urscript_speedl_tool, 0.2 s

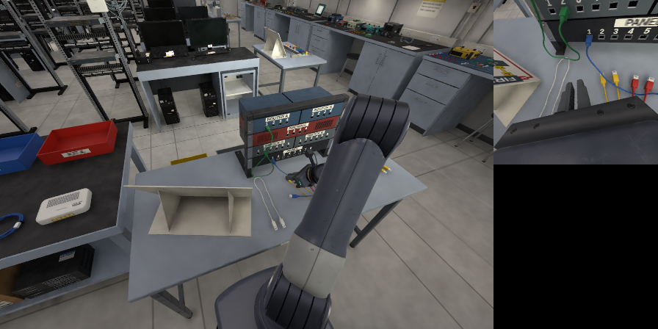R 189 632 555, -50 69 53, 72 -1 70, 9. Base. Head -20 45. Camera 753, 0 71 71, 100 0 0

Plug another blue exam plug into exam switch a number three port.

speedl(in_tool([-0.051, 0.009, -0.012, 0.46, 0.01, -0.45]), a=5)
rq_move(234)
set_base([0.000, 0.000, 0.00])
set_head([0.00, 0.00])
